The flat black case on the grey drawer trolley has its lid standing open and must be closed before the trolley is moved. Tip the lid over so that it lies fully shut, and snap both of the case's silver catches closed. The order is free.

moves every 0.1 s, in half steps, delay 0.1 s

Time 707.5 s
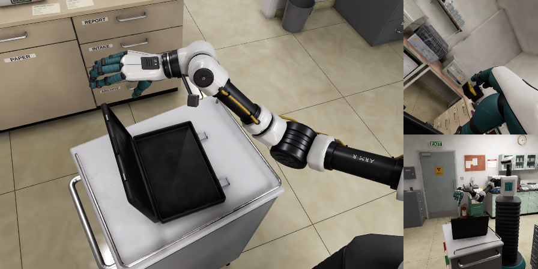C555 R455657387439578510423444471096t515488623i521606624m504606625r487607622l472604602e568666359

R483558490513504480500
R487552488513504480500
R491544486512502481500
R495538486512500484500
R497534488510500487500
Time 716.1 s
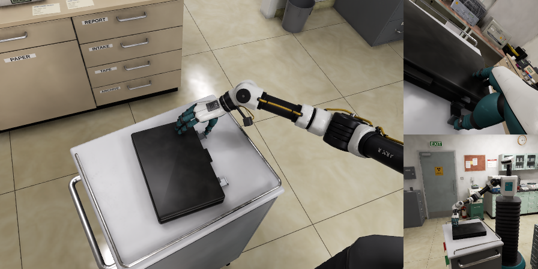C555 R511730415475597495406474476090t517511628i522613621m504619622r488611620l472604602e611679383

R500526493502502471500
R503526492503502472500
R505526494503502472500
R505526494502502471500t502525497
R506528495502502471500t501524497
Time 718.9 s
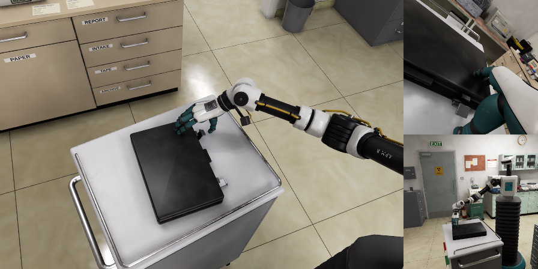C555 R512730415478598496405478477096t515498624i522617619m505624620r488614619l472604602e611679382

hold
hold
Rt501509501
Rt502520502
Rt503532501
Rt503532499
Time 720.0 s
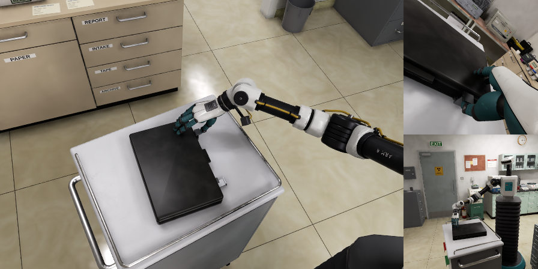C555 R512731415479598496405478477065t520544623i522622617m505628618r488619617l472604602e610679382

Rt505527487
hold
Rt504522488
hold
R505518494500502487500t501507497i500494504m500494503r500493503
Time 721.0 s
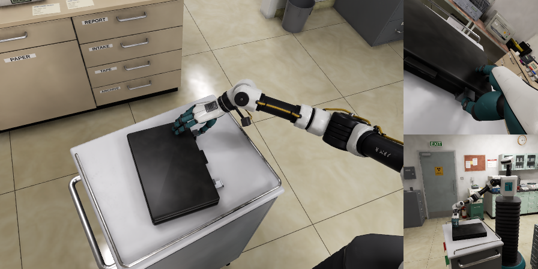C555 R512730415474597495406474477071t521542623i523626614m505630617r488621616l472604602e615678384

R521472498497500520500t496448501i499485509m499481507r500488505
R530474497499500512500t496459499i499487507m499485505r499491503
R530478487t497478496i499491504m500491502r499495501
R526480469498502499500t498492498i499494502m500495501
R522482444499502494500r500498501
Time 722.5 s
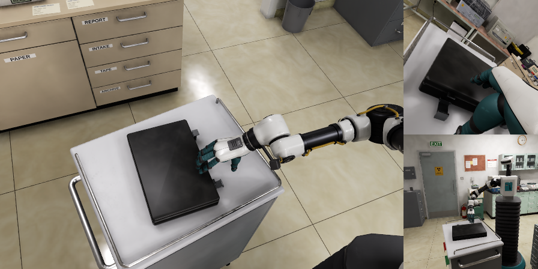C555 R528723372476597495405475480096t515488623i520602625m504607625r487607622l472604602e642676386

hold
R499498494498500499500
hold
hold
hold
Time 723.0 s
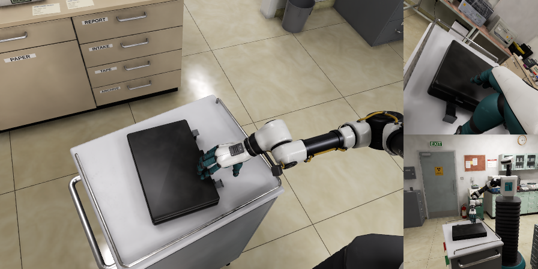C555 R528724370477597495405476480096t515488623i520602625m504607625r487607622l472604602e642678385

hold
R497500498
hold
hold
hold
R490500493
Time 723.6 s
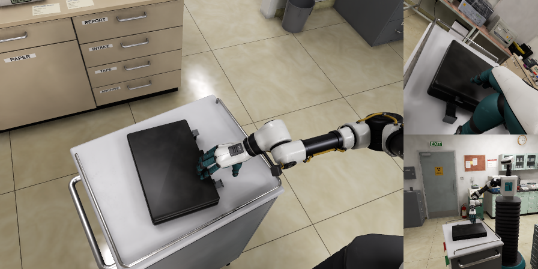C555 R528724370477597495405476481096t515488623i520602625m504607625r487607622l472604602e642679385

R481502488502502501500
R476502485
R480504487499502502500
R486510495499502504500
R496518502500500507500
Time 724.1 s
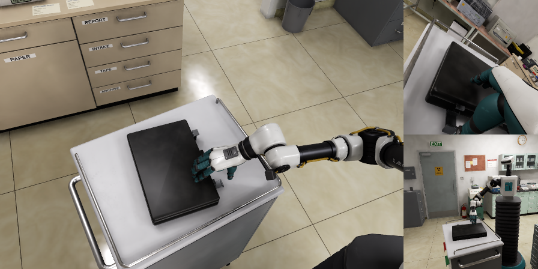C555 R523726368474597495405474482096t515488623i520602625m504607625r487607622l472604602e638689377

R500520503498500513500
R502518501497500518500
R501520498498500513500
R500522497
R500524497501500496500i501504499
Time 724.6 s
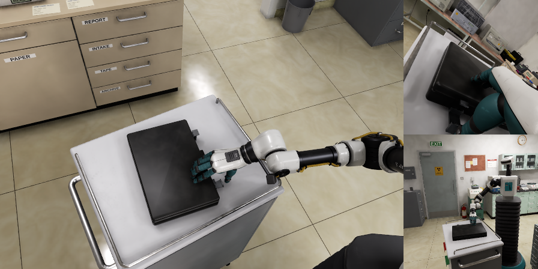C555 R523730368464593493409463482096t515488623i520604625m504607624r487607622l472604602e642690374

R500530497502500487500m500499501
R500532500503500482500i502502499
R502536501503500480500m500494502
Ri502497501m501491503
R502534501502502481500i502496502m501488504
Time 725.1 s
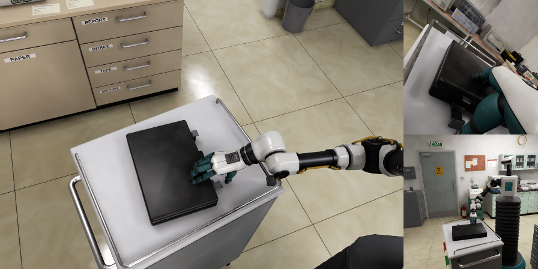C555 R524731368465594494408465481096t515488623i520610622m503614623r487609621l472604602e641692373

Ri503495502m501487504r500497501
Ri503494502m501485505r500496501
R502534501500500480500i503493503m501484505
Ri502492503m501482505r500496501
Ri502492503m501481505
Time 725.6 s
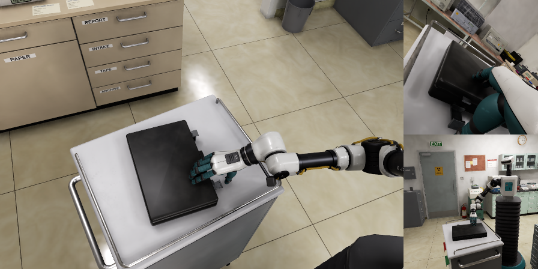C555 R523731368465593494408464482096t515488623i521609623m504612623r487607621l472604602e641692373

Ri503491503m501480505r501496501
Rt502512502m501481505
Rt503518503
Rt504532503
Rt504534501r500498500
Rt503532500
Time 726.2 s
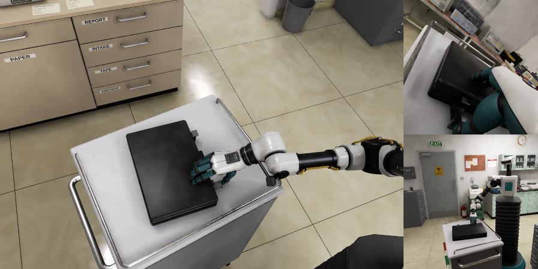C555 R524731368465594494408465482093t517504626i521610623m504614624r488608621l472604602e641692373

R502536501t503532499
Rt502532499
Rt502533498i502490504
Rt502533498
hold
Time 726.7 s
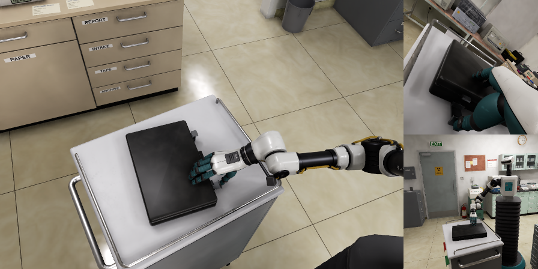C555 R524731368467594494408466481091t518508627i521612622m504617623r488609620l472604602e640692373

hold
R502532501501502478500
R502528501503502472500
R502528501503502470500
R502528501503502470500
R503528502503502470500
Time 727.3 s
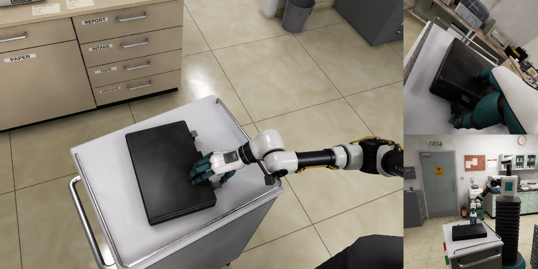C555 R523730368473596496406473481088t518512628i522612622m504618623r488609620l472604602e637693373

R506528502503502470500
R506528502503502470500
R508528503503504470500
R509530502501504468500
R509530502501502468500
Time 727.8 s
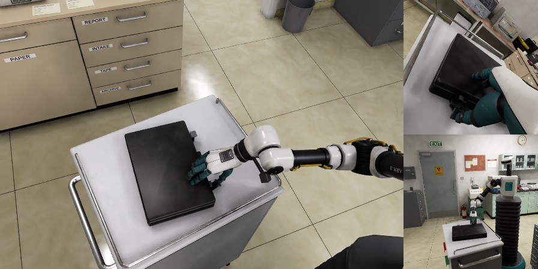C555 R523728368485599499403485482079t519521628i523611622m505619623r488607621l472604602e632694371

hold
hold
hold
Rt499483498i500501500m500499500r501500500
Rt499481498r500499500
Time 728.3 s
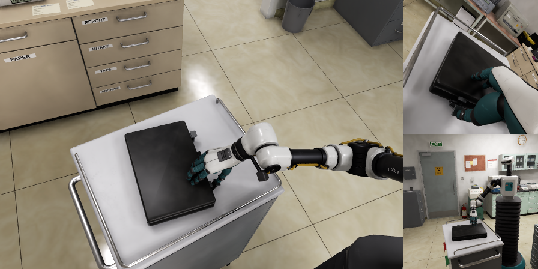C555 R523727368489599499402489482076t519523627i522610622m505619623r488606621l472604602e630694371

Rt500481497i500499500m500499500r500499500
R508534503500502480500t500486497r500498501
Rt499491498m500497502
hold
Rt499496500
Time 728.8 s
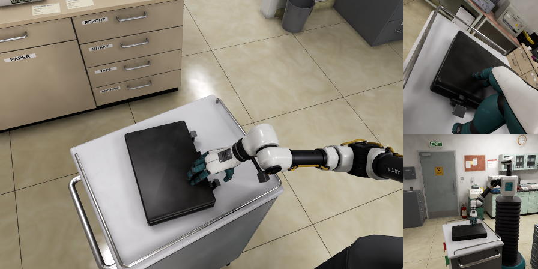C555 R524728368489599500402489482096t517500624i522613621m505622621r488609620l472604602e631695371

hold
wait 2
R508536503499502484500
R508538503498500489500
R509540504497500490500
R509542504497502490500
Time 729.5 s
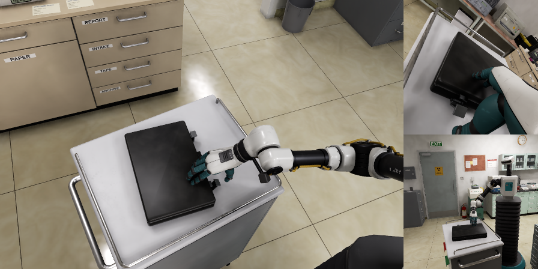C555 R524729368483599498403483482096t517498624i522613621m505622621r488609620l472604602e633694372

R508542503497502490500
R508540503498500489500
R508538503499500484500
hold
hold
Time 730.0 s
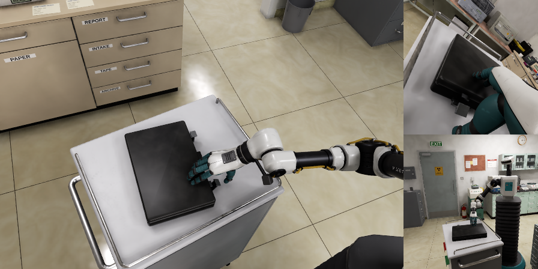C555 R524730368478597498404478482096t517498624i522614621m505622621r488610619l472604602e636693372

Rt500507500
Rt502521501
Rt502532501
Rt502529500
Rt502528497
Rt503531493
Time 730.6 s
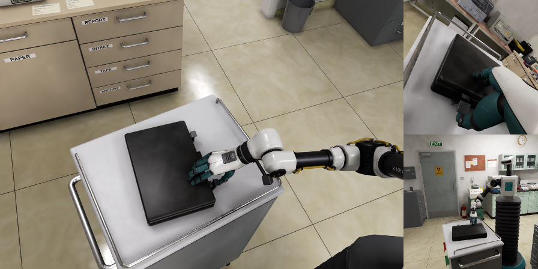C555 R524730368478598498404478482075t519528625i522614620m505622621r488611619l472604602e636693372

Rt503525493
Rt504527490
Rt504527489
Rt504527489
Rt503524489
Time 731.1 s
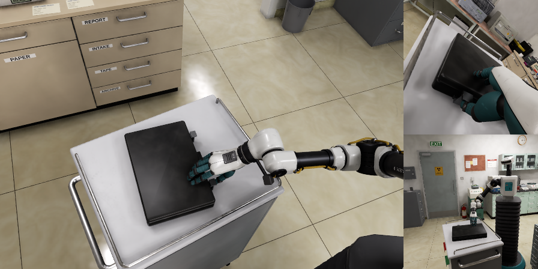C555 R525731368478598498404478482064t521543624i522618618m505626619r488615618l472604602e637693372

Rt502520491
Rt500515493
R503524502499502482500t500508497i500495503m500496502r500495502
R502518501500502487500t500501500i500501500m500500501r501500500
R503508500500502493500t500498500m500499500r501500500
R503494500499500502500t500496500m500499500r500499500
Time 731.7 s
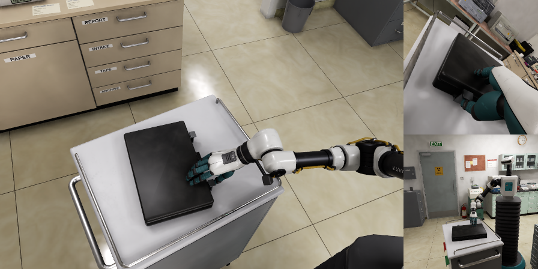C555 R524731368477597498404477482066t521544624i522621617m505629619r489617617l472604602e638693372

R506482499499500512500t499482500i500494503m500493503r499496502
R511474498498500519500t497458500i499489505m499486505r499493504
R520472497498500519500t496449499i499490504m499484505r499493504
R523474500499500512500t496461499i499495503m499487504r500494503
R516470499498500506500t497480498i500499500m500492502
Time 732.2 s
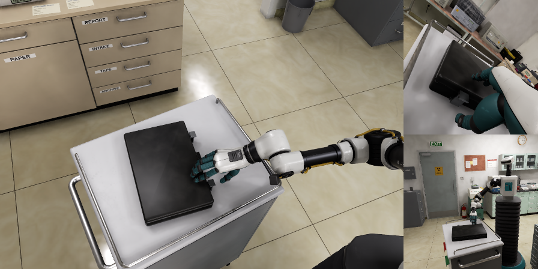C555 R527726368464593496408464483095t518500625i521606624m504613624r488610621l472604602e646684380

R500460500t498494499
R480446500499500502500r500499500
R462432501498502503500m500499500
R449426502i500500501
R449424502498502503500m500499500
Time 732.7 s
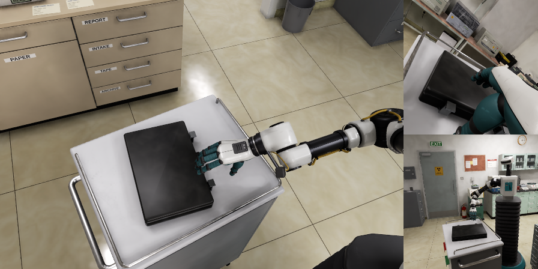C555 R523713369461592495409461484096t516488623i521606624m504607625r488607621l472604602e641675387

R456434499
R467450501499502502500
R478468499
R491484498
hold
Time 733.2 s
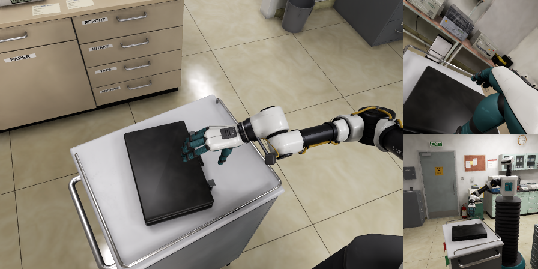C555 R514700370460592494410460486096t516488623i521606624m504607625r488607621l472604602e634676387

hold
hold
hold
hold
hold
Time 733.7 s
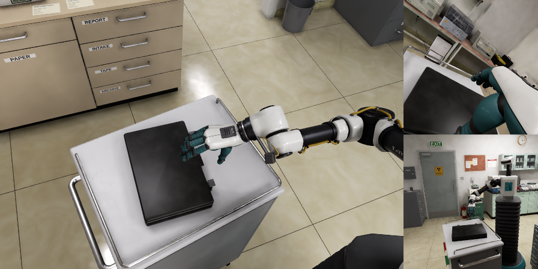C555 R514700370460592494410460486096t516488623i521606624m504607625r488607621l472604602e634676387

hold
hold
hold
hold
hold
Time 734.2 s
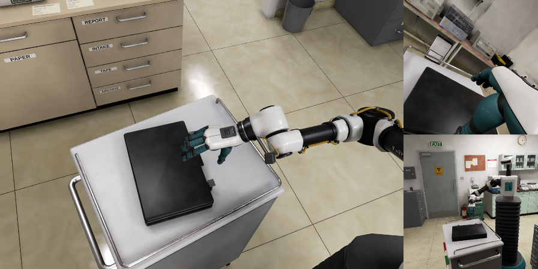C555 R514700370460592494410460486096t516488623i521606624m504607625r488607621l472604602e634676387

done
